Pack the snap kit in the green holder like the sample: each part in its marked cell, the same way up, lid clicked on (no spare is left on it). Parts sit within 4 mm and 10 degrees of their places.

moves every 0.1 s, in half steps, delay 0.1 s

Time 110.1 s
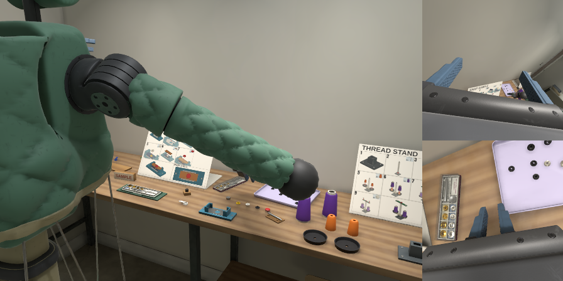C517 R547660614533582547582500443021e558595466 L352509693592512537539467414110e218547589

R607508481500516500500
R612510481500516500500
R608512483502514499500
R612516481502514499500
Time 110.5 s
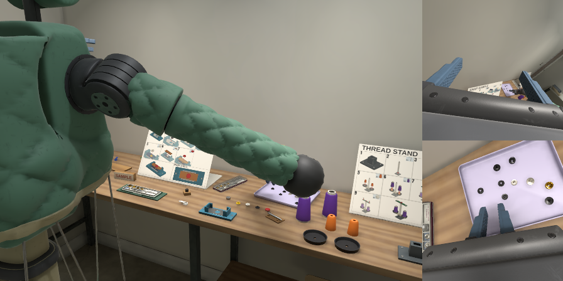C517 R571662611539582543575500433021e560591463 L352509693592512537539467414110e218547588

R601516482500514500500
R588516483499512498500
R565518488
R542522492502504499500
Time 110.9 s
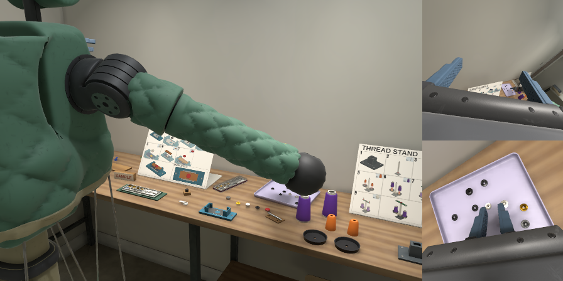C517 R592666607543581539568500426021e561590463 L353509693592512537539468414110e218547588

R520518495
R507508496500500500500
hold
hold
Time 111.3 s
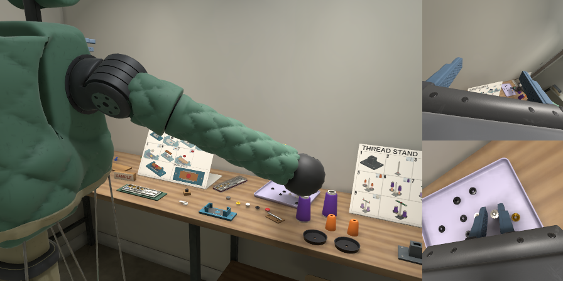C517 R598670606544581539567500425021e561590463 L353509693592512537539468414110e218547588

hold
R499510498
R499522498
R499524498
R499516498
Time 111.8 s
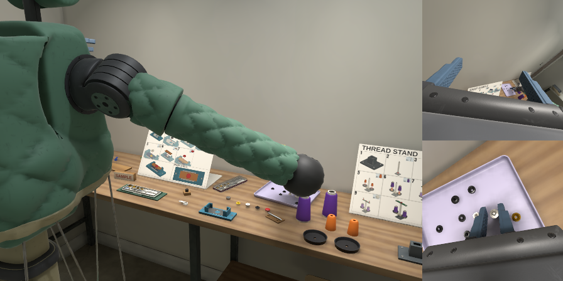C517 R598673606544581539567500425021e560592464 L353509693592512537539468414110e218547588

R499508498
R499500498
hold
hold
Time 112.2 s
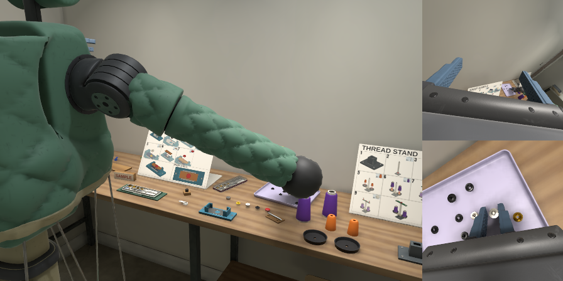C517 R598675606544581539567500425021e560593465 L353509693592512537539468414110e218547588

R501498497500500500479
hold
hold
hold
R501496497
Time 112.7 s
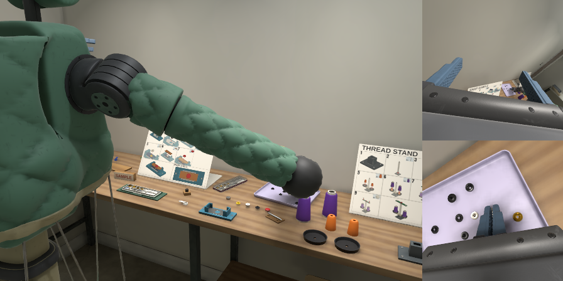C517 R598675606544581539567500425003e560593465 L353509693592512537539468414110e218547588

R499488498
R499476498
R499470498
R499470498
